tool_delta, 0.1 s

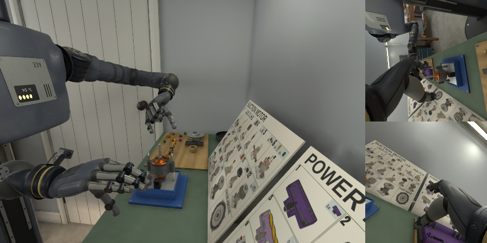R -111 245 313, 77 64 2, 64 -76 -11, 96, tips 15 -12 123, 21 106 124, 4 106 125, -13 107 122, -28 104 102. L -70 197 607, 39 70 -60, 84 0 54, 47, tips 16 -6 125, 15 -92 125, 6 -44 75, -10 -40 66, -21 -39 59. Base. Camera 372, 0 28 96, 100 1 0

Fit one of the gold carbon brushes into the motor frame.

R500500501500500500500t500500500i500500500m500500500r500500500l500500500 L532515501514524516483t500486500i500512500m499500500r500500500l501500500 B500500500
